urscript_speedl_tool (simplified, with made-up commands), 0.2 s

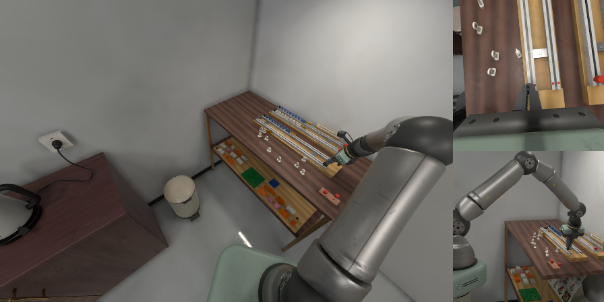R 513 646 491, -21 93 29, 80 0 60, 4. Base. Camera 1544, 0 75 66, 100 0 0

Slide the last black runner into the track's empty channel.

speedl(in_tool([-0.139, 0.032, 0.007, 0.02, 0.00, -0.06]), a=5)
rq_move(254)
set_base([0.000, 0.000, 0.00])
